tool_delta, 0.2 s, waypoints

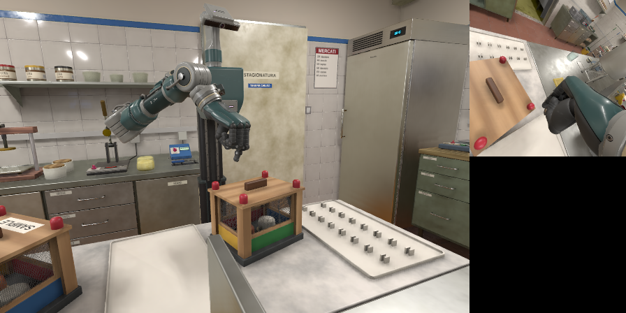R -1 118 598, 0 100 0, 90 0 -44, 0, tips 21 44 80, 17 48 125, 6 43 74, -10 40 66, -22 39 60. Base. Camera 406, 0 19 98, 100 2 0

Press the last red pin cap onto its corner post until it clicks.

R500499499500500500500t500501500i500500500m500500500r500500501l500500500 B500500500
